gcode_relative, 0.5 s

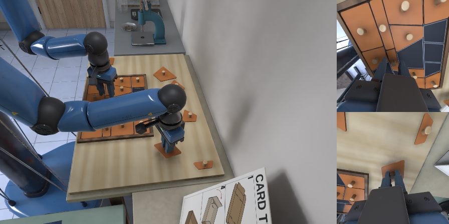R 562 -232 71, 1 0 -100, 38 -92 0, 14. L 352 50 69, 1 0 -100, 90 -43 0, 35. Base. Camera 473 -619 682, 14 66 -74, 99 -14 6

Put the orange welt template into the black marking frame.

T1 G91 G1 X-31.5 Y100.7 Z9.1 A0.2 B-0.1 C-12.6 S0.1
T2 G91 G1 X-4.4 Y112.6 Z6.5 A-0.1 B0.1 C-38.8 S34.5
